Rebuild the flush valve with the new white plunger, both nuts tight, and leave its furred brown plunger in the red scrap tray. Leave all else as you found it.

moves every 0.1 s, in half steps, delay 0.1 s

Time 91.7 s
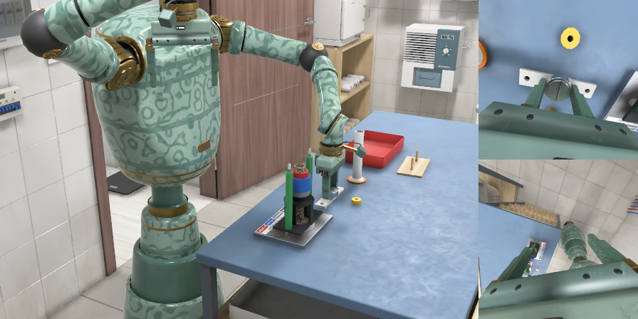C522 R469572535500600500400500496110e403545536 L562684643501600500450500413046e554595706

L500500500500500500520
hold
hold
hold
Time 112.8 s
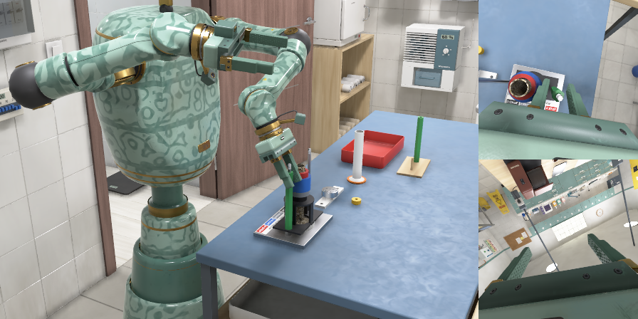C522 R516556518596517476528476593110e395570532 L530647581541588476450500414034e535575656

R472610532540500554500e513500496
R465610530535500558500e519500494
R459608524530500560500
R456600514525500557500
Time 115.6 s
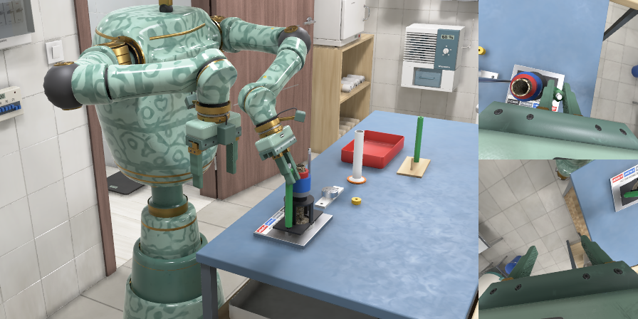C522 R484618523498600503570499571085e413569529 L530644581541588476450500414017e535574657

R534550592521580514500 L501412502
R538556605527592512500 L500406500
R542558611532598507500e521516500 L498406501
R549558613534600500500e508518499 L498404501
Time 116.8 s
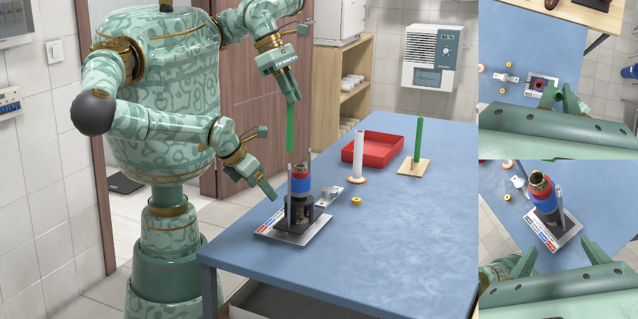C522 R512651582554580527545500411085e424583529 L531593581541588476450500414017e531545662

R536536560505566475500 L511484513
R538534559502568474500 L522488522
R536534560498570473500 L537496537
R533530550496566474500 L553500554
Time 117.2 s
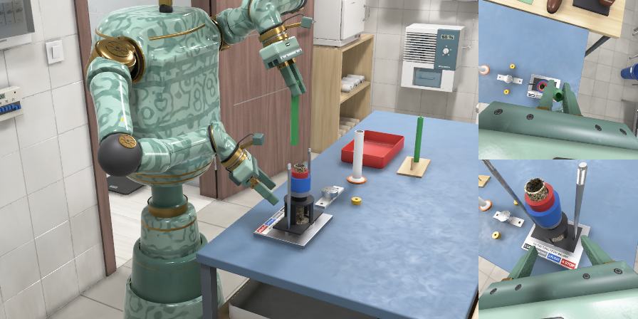C522 R519660594572570498498500400085e433609537 L534590585541588476449500414017e533543665

R528522535495554478500 L571500572
R524516517493544483500 L581498583
R527512498491540486500e523552572 L587498588502498499500e551520593
R520508491494530489500e518530549 L587500590
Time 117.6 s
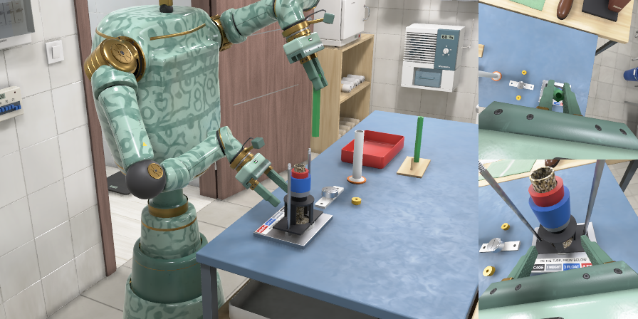C522 R525665600574559467460500409085e442632558 L550590601541588475449499414017e543544681

R509504495 L589504589
R501500497 L587512588
R499498498498500501500 L585520588
L586528586
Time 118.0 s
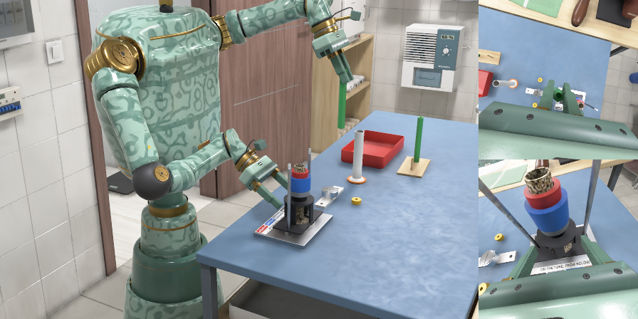C522 R528666599572556459451500413085e444636564 L569593620542588476450500413017e552550702

L584538585
L581546581
L578552580
L578556580
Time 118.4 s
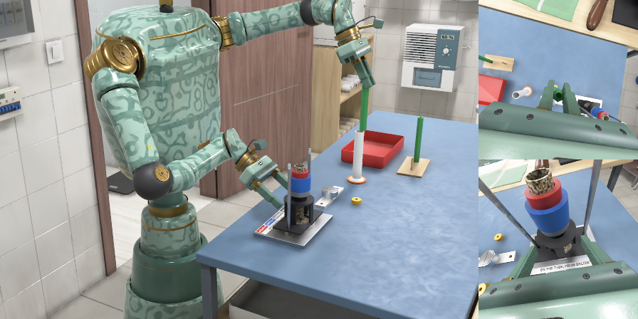C522 R528666599572556459451499413085e445636564 L587602638541588476450500413017e555560720

L578558580
L577558578499500498500
L577558576
L577558578
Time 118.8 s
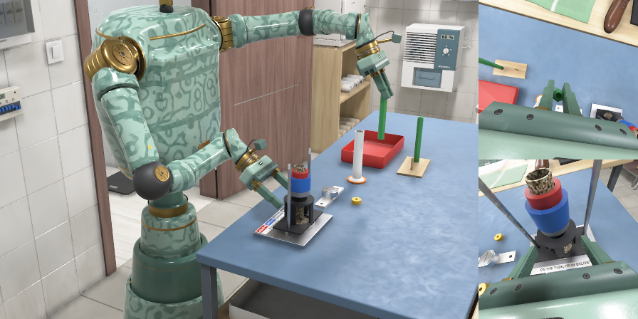C522 R528666599572556459451499413085e445636564 L604614655542588476450500413017e553571733

L577558578
L577558578
L577558578
L574556575e500520500
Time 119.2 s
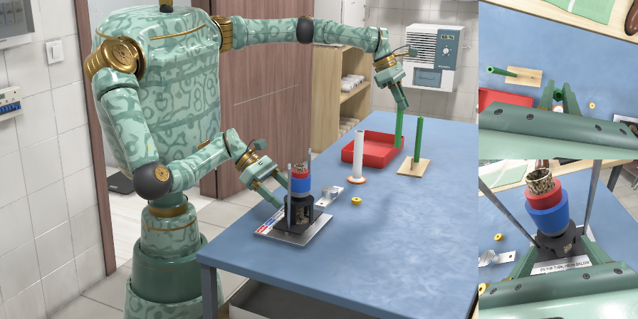C522 R528666599572556459451499413085e445636564 L622627673542588476450500414017e551578739

L567550567
L555540554
L540530540
L524518524
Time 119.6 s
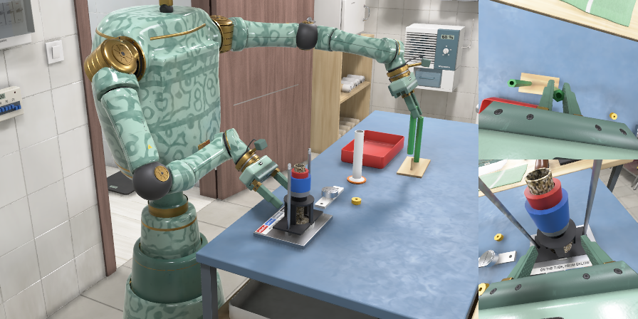C522 R528666599572556459451499413085e445636564 L635638687542588476450500414017e551583738

hold
hold
L499498498
hold
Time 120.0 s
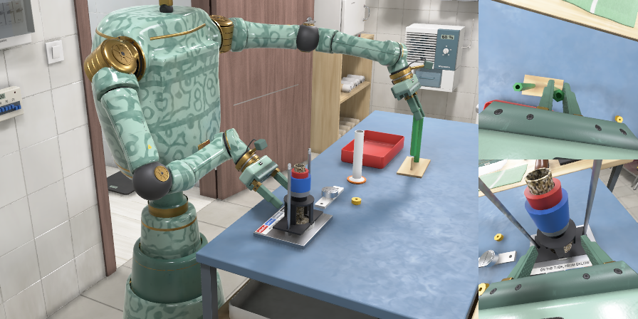C522 R528666599572556459451499413085e445636564 L637640689542588476450501413017e552584737

hold
hold
L497500499
L499504498501500502500
L500508500
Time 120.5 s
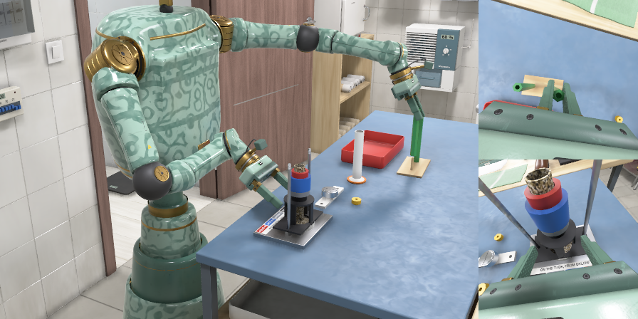C522 R528666599572556459451499413085e445636564 L637640688542588476450501413017e552584736

L500508500
L498508501
L498506501
L498508501498500501500
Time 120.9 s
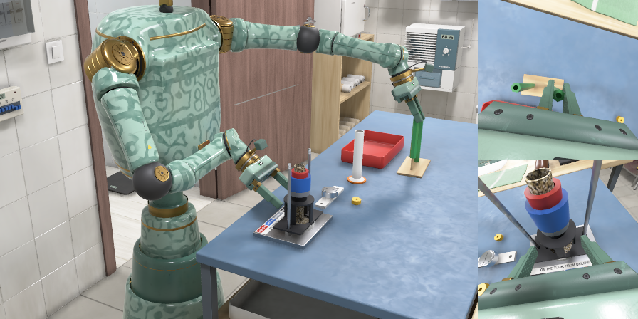C522 R528666599572556459451499413085e445636564 L638642688541588477450500413017e552585736

L499508498
L499508498
L500506500
L499506503
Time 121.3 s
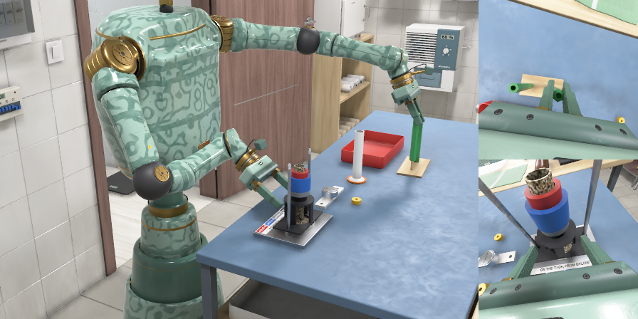C522 R528666599572556459451499413085e445636564 L638644688541588476450500413017e552586735

hold
hold
hold
R517514488502502499500
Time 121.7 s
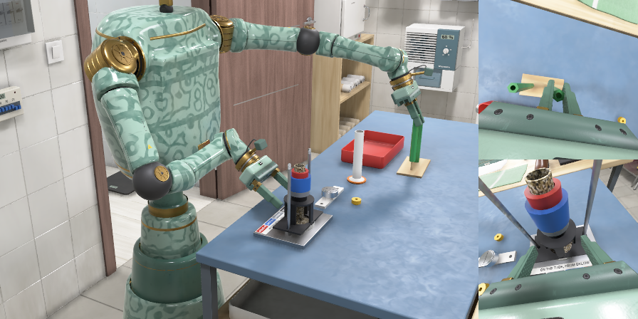C522 R528666599572556459451499413085e445636564 L638645688541588476450500413017e552586735

R537530478
R541532476
R532526481501500497500
R517514488
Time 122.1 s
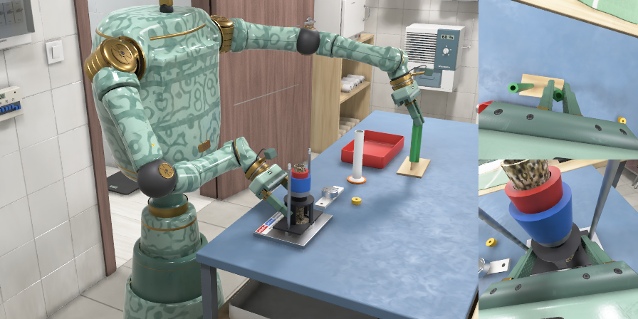C522 R535671595572556459450500413085e447635564 L638645688541588476450500413017e552586735

hold
hold
R498500501
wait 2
L499516498
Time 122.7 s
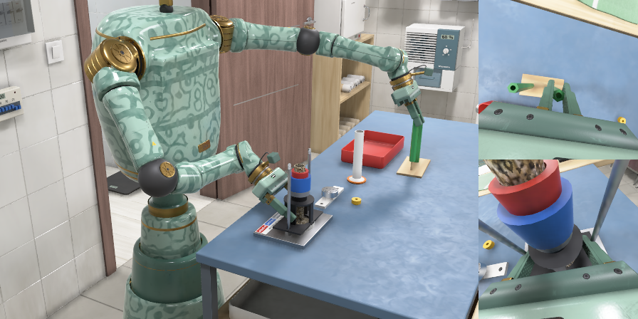C522 R536673594572556459450501413085e448634564 L638645688541588476450500413017e552586735

L499534498
L500538500
L498530501
L498516501
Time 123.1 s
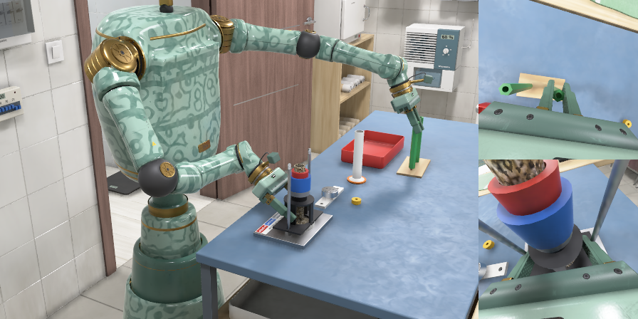C522 R536673594572556459450501413085e448634564 L638651688541588476450500413017e552589734

hold
hold
hold
R500500500500500500460 L500500500500500500537
R500498500500500500460
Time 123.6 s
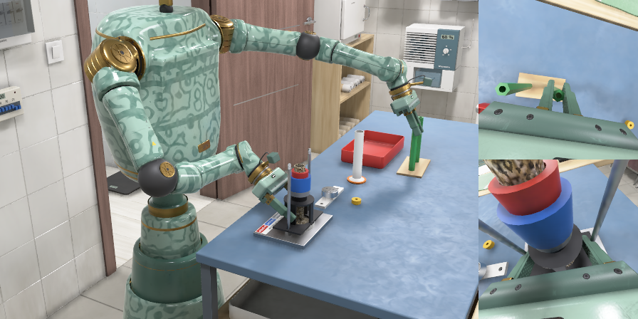C522 R536673594572556459450501413085e448634564 L638653688541588476450500413017e552590733

R500498500500500500460
R500498500500500500490
R498490501500500500490e505494496
R498474501500500500490e506492494
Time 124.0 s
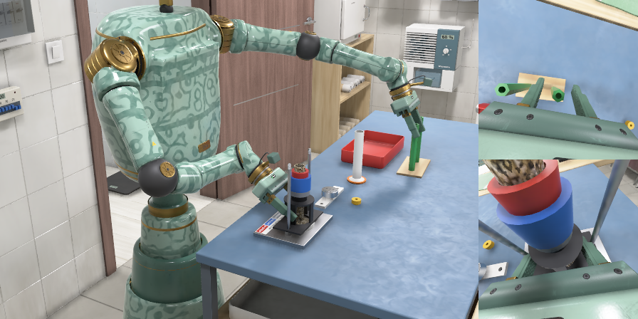C522 R536673594572556459450501413075e448634564 L638653688541588476450500413054e552590733

R500454500e504492492
R501436502e504492494
R501420502e507492496 L498498501
R500410500e511492496
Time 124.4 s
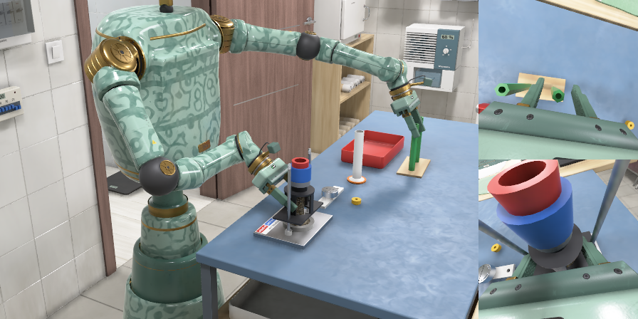C522 R536664594572556459450501413075e449632562 L638653688541588476450500413054e552590733

R500404500e515492501 L493488504
R500402500e519492507 L484466509
R500404500e523494512 L476452510
R498408501e526496515 L471450507
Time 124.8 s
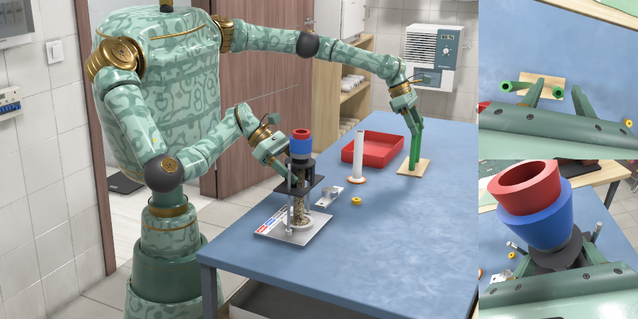C522 R536644594572556459450501413075e452630562 L636650689541588476450500413054e551588736

R500418500e527496519 L465456496501500502500
R500432500e525496519 L462466479503500503500
R498444492 L452476461504500505500
R493452483 L440478444502500508500
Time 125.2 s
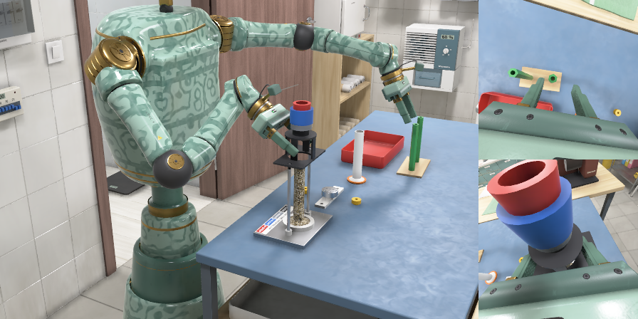C522 R536626594572556459450501413075e458629566 L629640688541588477450500413054e549584743

R489462472 L429476430505500509500e506482487
R486472463 L420472421506500511500e513476475
R482476451 L414472416506502511500
R480476443 L414472416506502511500
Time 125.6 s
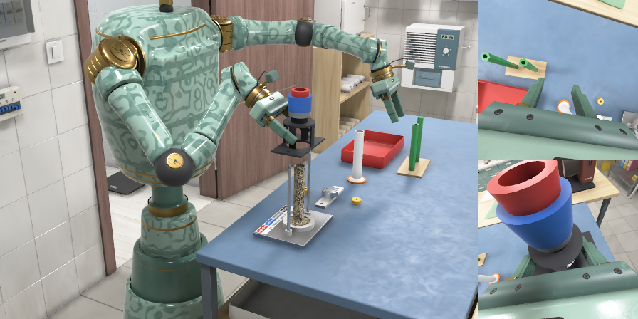C522 R534618588572555459450501413075e457628564 L614635674535591480450500413054e550580741

R479476440e468478452 L414472416506500513500
R477476440 L412470415506500513500
R477474440 L412472415506500511500
R479474440 L412474415506500511500
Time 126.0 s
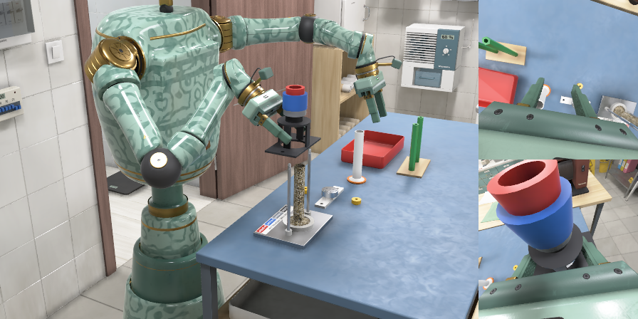C522 R530613576573555459450501413075e451624555 L596629656528595484450500413054e554575731

R480480445 L414476416506500511500
R483488453 L414478416506502511500
R486498463 L412482417506502511500
R488508470 L412486415506500511500
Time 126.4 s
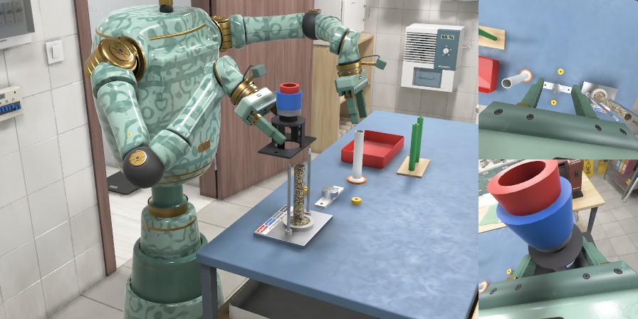C522 R526609564572555459450500413075e442620547 L578625637521597488450500413054e556570715

R489522478 L412490415506500511500
R493534483e461502489 L412496415506500511500
R494546487 L412498417506500511500
R493556485 L416498420506500511500
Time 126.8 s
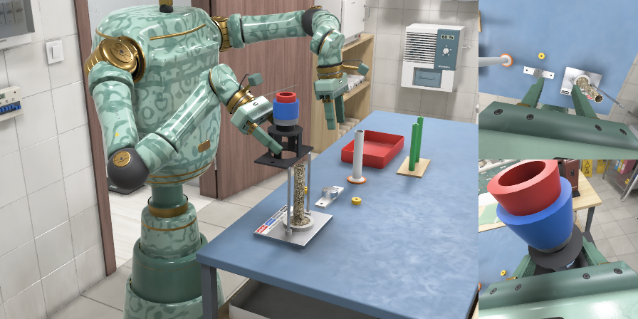C522 R524614559572555459450500413075e435620544 L559623619513599493450500413054e554565694

R491560484 L422500426505500509500
R491562484 L432504438502502508500
R493564483 L444516449502502508500
R493564483 L456534460503500510500
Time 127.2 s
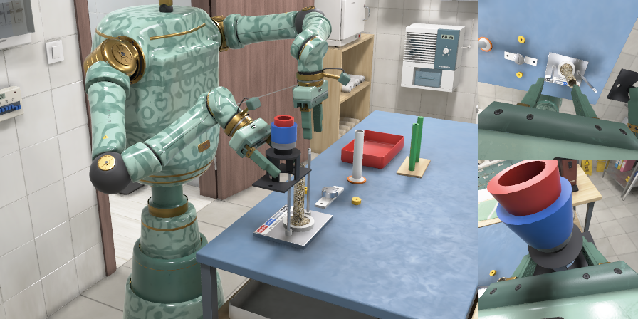C522 R522627555572555459450500413075e425622544 L542623602507600497450500413054e547564676

R493564483 L470546472504500507500
R493564483e468500500 L482546485502500506500
R493562483499500498500e470500499 L492534496501500504500
R491562484 L498516501
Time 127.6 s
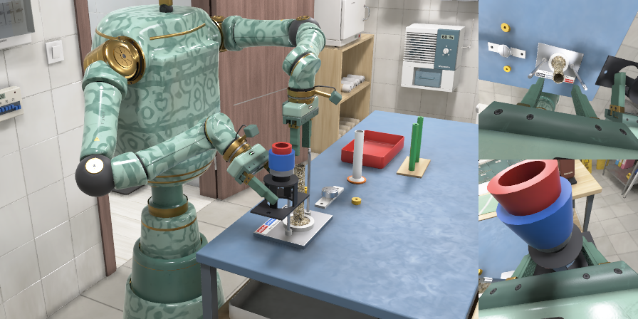C522 R521641551573555459450500413075e417624544 L535632596501600500450500413054e543570667

R491562484
R493560483
R493554485
R495544491
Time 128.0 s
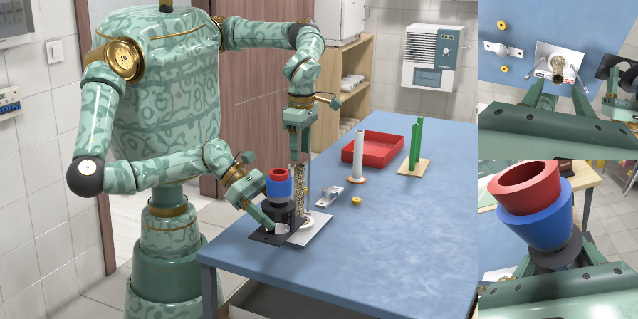C522 R520655547573555459450501413075e412625546 L535634596500600500450500413054e543571666

R496536495
R497532499
R499524503
hold
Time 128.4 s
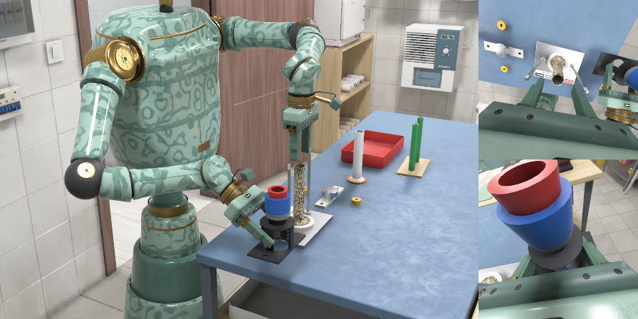C522 R519664546573555459450501413075e411627547 L535634596500600500450500413054e543571666

hold
hold
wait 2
L499498503
hold
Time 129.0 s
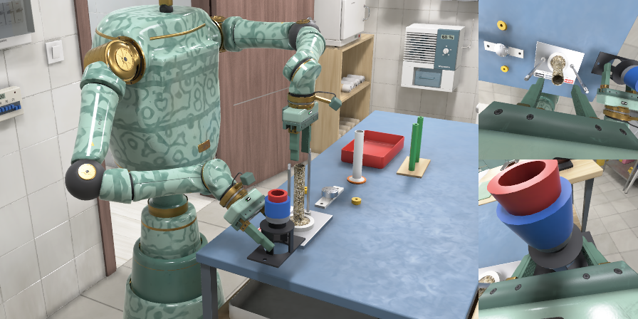C522 R519665546573555459450501413075e411628548 L535634596500600500450500413054e543571667

hold
hold
L498522501
L498546501
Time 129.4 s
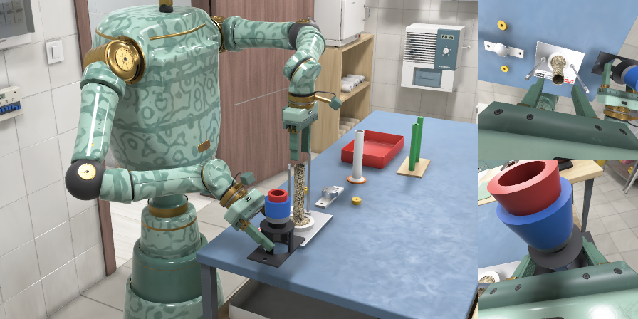C522 R519665546573555459450501413075e411628548 L535634596500600500450500413054e543571667

L499562503
L499564503
L499554503
L500538500
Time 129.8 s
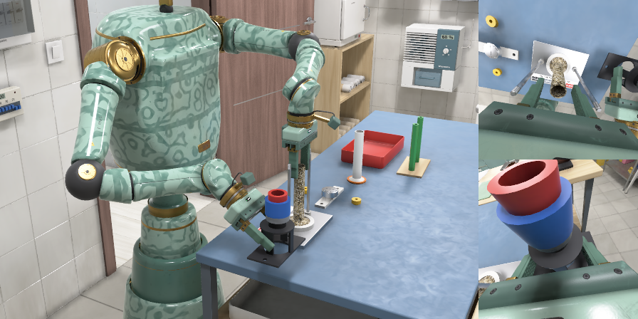C522 R520665546573555459450501413075e411628548 L535647596500600500450500413054e543578666

L500520500
hold
L499500503
hold
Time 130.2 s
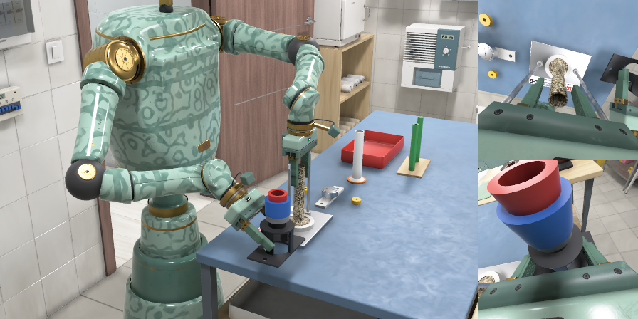C522 R520665546573555459450501413075e411628548 L535651596500600500450500413054e542582666

L498500501500500500460
L500498500500500500460
L500498500500500500464
hold
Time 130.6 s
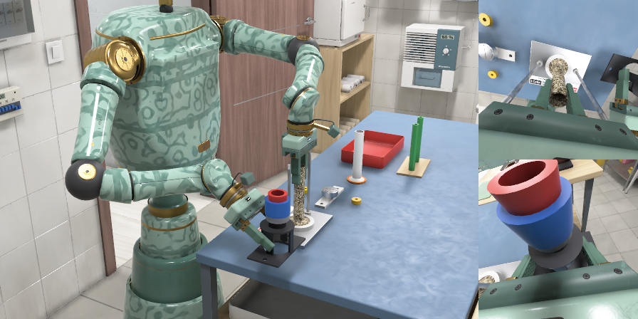C522 R519665546573555459450501413075e411628548 L535651596500600500450500413027e542582666

L498496501
L500476500
L504452499
L515446493
L529448485
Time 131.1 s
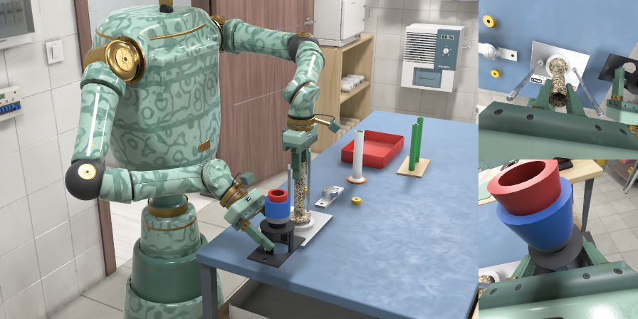C522 R520665546573555459450501413075e411628548 L535646596500600500450500413027e543579666

L545454475
L554460472
L558456484
L558452503
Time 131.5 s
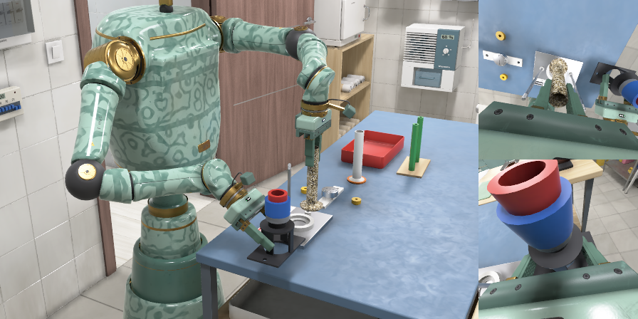C522 R520665546573555459450501413075e411628548 L544637591500600501450500413027e540575662

L550452530
L542454554
L540450573
L541444588500500500500
